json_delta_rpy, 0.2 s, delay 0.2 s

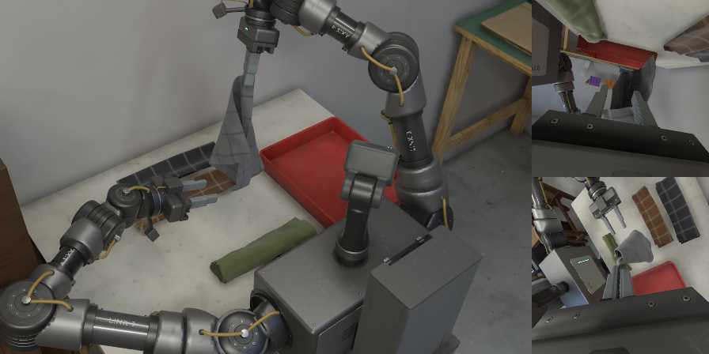R 446 -43 396, -16 33 -93, 91 -31 -27, 2. L 422 90 152, -8 -96 -28, 100 -9 0, 43. Base. Camera -474 658 1212, 56 -46 -69, -61 -79 3

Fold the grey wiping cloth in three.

{"right": {"grip": 0.00}}
